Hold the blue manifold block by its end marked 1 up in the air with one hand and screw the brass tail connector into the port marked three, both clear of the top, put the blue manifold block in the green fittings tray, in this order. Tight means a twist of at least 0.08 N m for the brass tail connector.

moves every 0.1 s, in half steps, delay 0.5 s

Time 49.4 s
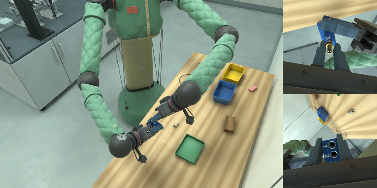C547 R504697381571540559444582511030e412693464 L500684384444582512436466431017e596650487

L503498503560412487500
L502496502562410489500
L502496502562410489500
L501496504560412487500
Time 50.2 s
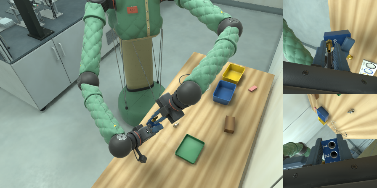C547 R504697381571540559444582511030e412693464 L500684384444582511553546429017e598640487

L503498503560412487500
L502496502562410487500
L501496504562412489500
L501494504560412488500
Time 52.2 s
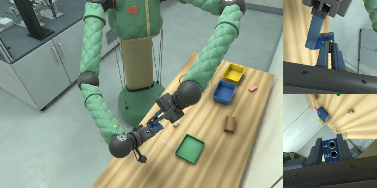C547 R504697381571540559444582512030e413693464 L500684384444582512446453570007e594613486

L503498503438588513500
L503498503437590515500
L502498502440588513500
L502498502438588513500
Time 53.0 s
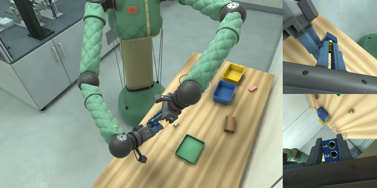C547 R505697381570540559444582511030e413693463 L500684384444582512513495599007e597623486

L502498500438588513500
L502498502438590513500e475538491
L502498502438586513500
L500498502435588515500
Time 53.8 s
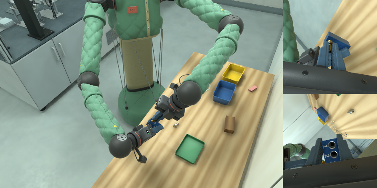C547 R505697381570540559444582512030e413693463 L500684384444582512577557472007e598638486

L502496502438588513500
L502496502438590513500e473524490
L500498502438588513500
L500498502438588513500
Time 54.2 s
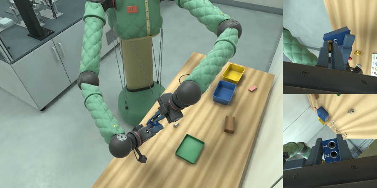C547 R504697381571540559444582512030e413693464 L500684384444582512530533410007e597643487

L502496502440588513500
L502496502438590513500
L502498502438588513500
L502498502446576511500
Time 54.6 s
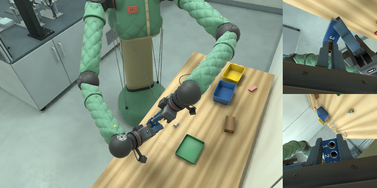C547 R504697381570540559444582512030e413693463 L500684384444582512462487408007e597648487

L502498502459558508500
L502498502476534505500
L502498502491512502500
hold
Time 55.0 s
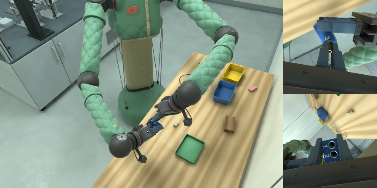C547 R504697381570540559444582512030e412693463 L500684384444582512420450466007e595653487

hold
L502496502500498500510
hold
hold
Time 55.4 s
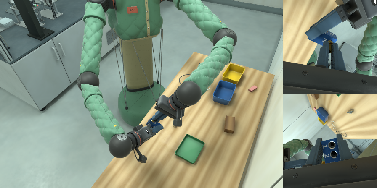C547 R504697381570540558444582511030e412693463 L499684384444582512421442519007e595655487

hold
L501496504504494499500
L501496504526462495500
L502496502549428490500e484484490
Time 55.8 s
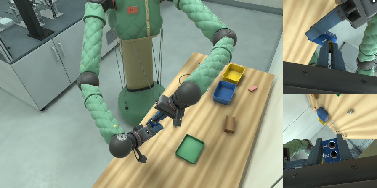C547 R504697381570540558444582512030e412693463 L499684384444582512421442521008e595655487

L502496502560414488500
L502494502560412487500
L501498504560412487500
L502496502560410488500
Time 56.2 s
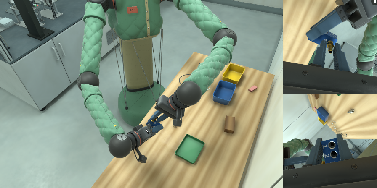C547 R504697381571540559444582511030e412693464 L500684384444582512420443518017e595655487

L502496502562410489500
L502494502562410487500
L501496504560410487500
L501496504562408489500
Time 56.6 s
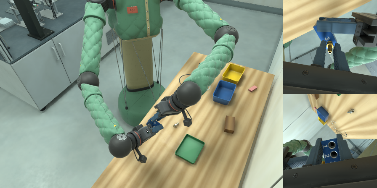C547 R504697381571540559444582511030e412693464 L499684384444582512426457447017e596651487

L502496502562410489500
L502496502562410487500e481480492
L501496504560412487500
L502496502560412487500
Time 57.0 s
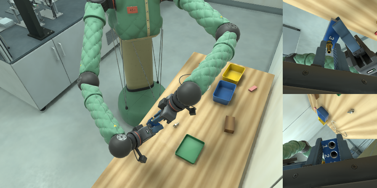C547 R504697381571540559444582511030e412693464 L500684384444582512470493405017e596647487

L502496502562410489500
L502496502560412488500
L501496504560412487500
L501496504562410487500
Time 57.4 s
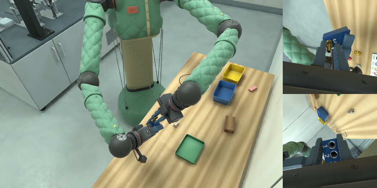C547 R504697381571540559444582511030e412693464 L499684384444582512545542422017e597642487

L502496502562408487500
Re524484493 L502496502562410487500e476478489
L501496504560412488500
L502494502562410487500
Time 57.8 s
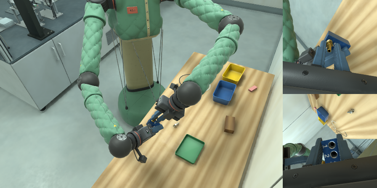C547 R504697381571540559444582511030e412693463 L500684384443582511581558492017e598637487

L502496502562410487500
L502496502560412488500
L501496504560412488500
L502496502560414488500
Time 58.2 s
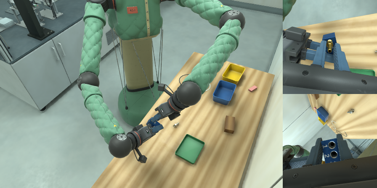C547 R504697381571540558444582511030e412693464 L499685384444582512564535568017e598630486

L502496502552426489500
L503496503543438491500
L501496504524464495500
hold
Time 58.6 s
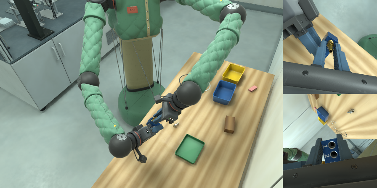C547 R504697381571540559444582511030e413693464 L500684384443582511504489599017e597622487

L503498503
L503496503500500500483
hold
hold
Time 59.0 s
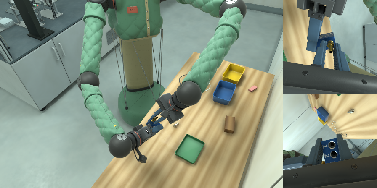C547 R504697381571540559444582511030e413693464 L499684384444582511454457578017e595616487

hold
L502498502496506501500
L502498502474538505500
L502498502451572510500
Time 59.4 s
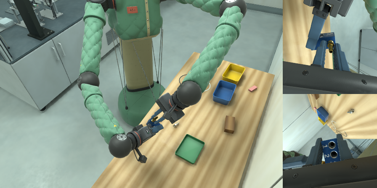C547 R504697381571540559444582511030e413693464 L500684384444582511446453570017e595615487

L503498503440588513500
L503498503436590513500e486552487
L502498502438590513500
L500498502438590513500
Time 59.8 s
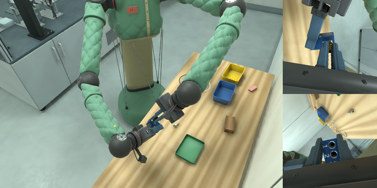C547 R504697381571540558444582512030e413693464 L499684384444582511447454571007e595615487

L502498502438588513500
L502498502438588513500
L502498502438588513500
L502498502436590513500
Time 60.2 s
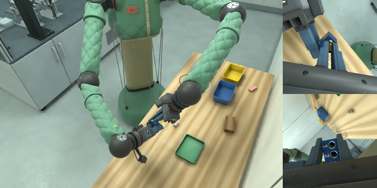C547 R505697381571540558444582512030e413693464 L500684384444582512496483598007e597622487

L502498502436590513500
L502498502438590513500e479536493
L502498502438590513500
L500498502438588513500
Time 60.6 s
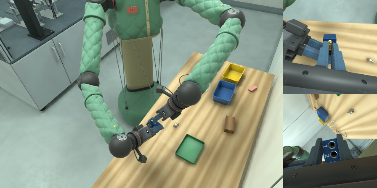C547 R505697381570540558444582512030e413693464 L500684384444582512564534569007e598630486

L500498502438588513500
L502496502438588513500
L502498502438590513500
L502498502440588513500
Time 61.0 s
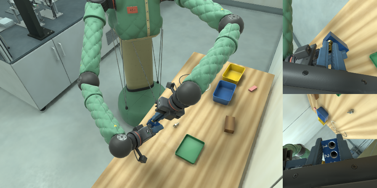C547 R505697381570540558444582511030e413693464 L500684384444582512583556503007e598637486

L502498502440588513500
L502498502438590513500
L500498502438590513500
L500498502438588513500
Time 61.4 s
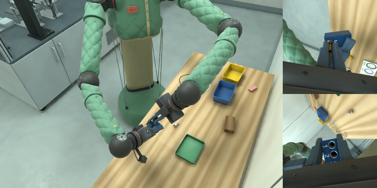C547 R505697381570540558444582511030e413693464 L499684384444582512545542421007e597642487

L502498502438588513500e475520491
L502496502440588513500
L502498502440588513500
L502498502438588513500
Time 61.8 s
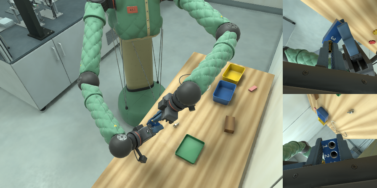C547 R505697381570540558444582512030e413693464 L499684384444582512479499402007e597648487

L502498502446576511500
L502496502457560509500
L502498502476534505500
L502498502491512502500
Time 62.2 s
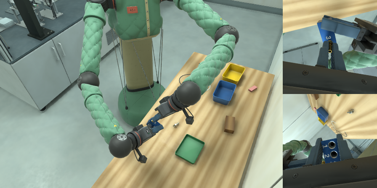C547 R504697381570540558444582512030e413693464 L499684384444582512427457447007e596652487

hold
hold
L502496502500500500510
hold
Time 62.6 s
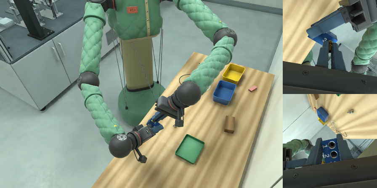C547 R504697381570540558444582512030e413693464 L499684384444582511419442514007e595655487

hold
L502498502500498500500
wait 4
L500496502504494499500
L502496502526462493500
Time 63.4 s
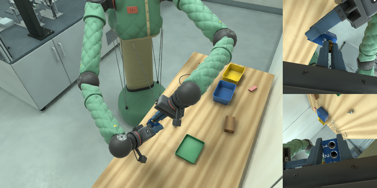C547 R504697381570540558444582512030e413693464 L499685384444582511421442521007e595655487

L501496504549428490500
L501494504560412488500
L502494502562410489500
L502494502560412488500e484484490
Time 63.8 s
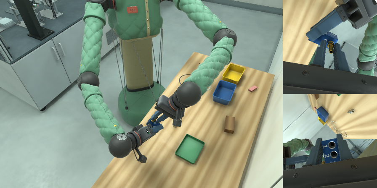C547 R504697381571540559444582511030e413693464 L499685384444582511421442521017e595655487

L502498502560412487500
L502496502560412488500
L501496504562410489500
L501496504562410487500
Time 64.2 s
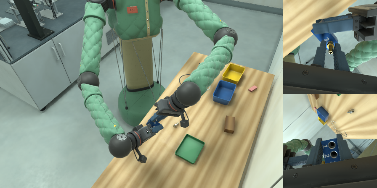C547 R504697381571540559444582511030e413693464 L499685384444582511421450465017e595653487

L502496502562410487500
L502496502560410488500e484482490
L502496502560412488500
L501494504560412487500
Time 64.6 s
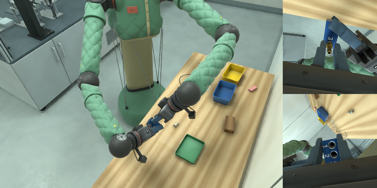C547 R504697381571540559444582511030e413693464 L499685384444582511463487408017e596649487

L501496504560412487500
L502496502560412488500
L502496502560412488500
L502496502562410487500
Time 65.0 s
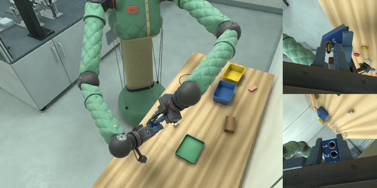C547 R504697381571540559444582511030e413693464 L499685384444582511530533411017e597644487

L501496504562410487500
Re525484489 L501496504560412488500e478480489
L502494502560410488500
L502496502560412487500
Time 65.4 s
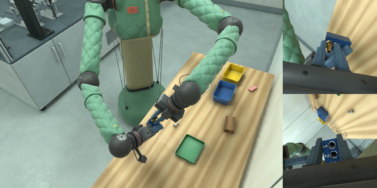C547 R504697381571540559444582511030e413693464 L499685384444582511577557472017e598639487

L502496502562412487500
L502496502560412488500
L502496502562410487500
L501498504562410487500
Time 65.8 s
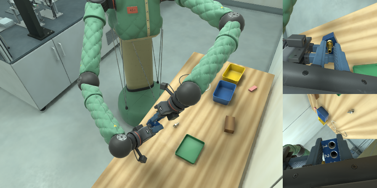C547 R504697381571540559444582511030e413693464 L499685384444582511573543553017e598632487

L501496504560412488500
L501496504554424489500
L502494502543440491500
L502496502522466494500
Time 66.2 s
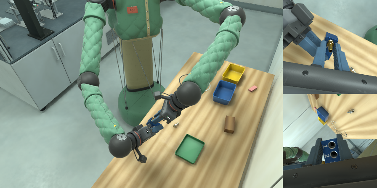C547 R504697381571540559444582511030e413693464 L499685384444582511522502598017e597625486

L503496503506488499500
hold
L503498503500500500483
hold
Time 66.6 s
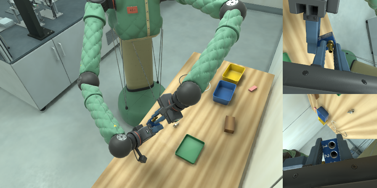C547 R504697381571540559444582511030e413693464 L499685384444582512458460582017e595618486

L499496504
hold
hold
hold
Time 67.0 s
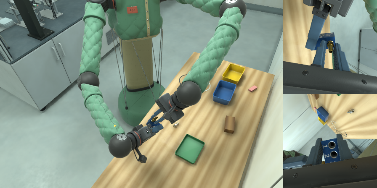C547 R504697381571540559444582511030e413693464 L499685384443582511446453570017e595616487

L503498503496508501500
L502498502472538506500
L502498502449572509500
L502498502440586512500e484546488
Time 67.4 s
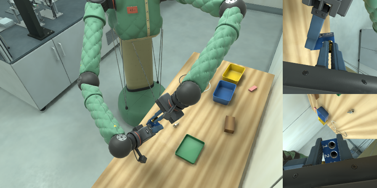C547 R504697381571540559444582512030e413693464 L499684384444582511446453570007e595616486

L502498502440588513500
L502498502438590513500
L502498502436590513500
L502498502438588513500
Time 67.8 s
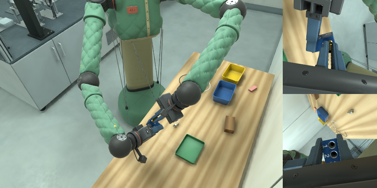C547 R504697381571540558444582512030e413693464 L499685384443582511456459580007e596618487

L502498502438588513500
L502498502438588513500
L502498502438588513500
L502498502438588513500
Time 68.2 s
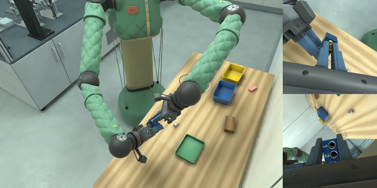C547 R504697381571540558444582512030e413693464 L499685384444582512530507595007e597625486

L502498502438588513500
L502498502436590513500
L502498502436590513500
L500498502438588513500
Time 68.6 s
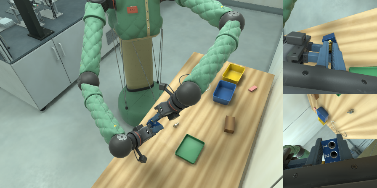C547 R505697381570540558444582511030e413693464 L499685384444582512577547543007e598632486

L500498502440586513500
L502498502438590513500e473530490
L502498502438588513500
L502498502438588513500
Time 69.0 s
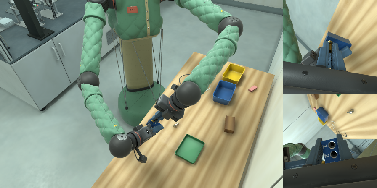C547 R505697381570540558444582511030e413693464 L499685384444582512573556461007e598639487

L502498502438590513500
L502498502438588513500
L502498502438588513500
L502498502440588513500
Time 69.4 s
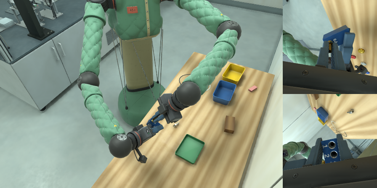C547 R505697381570540558444582511030e413693464 L499685384444582512522528407007e597644487

L500498502440588512500
L502498502438590513500e473516490
L502498502440588513500
L502498502446576511500
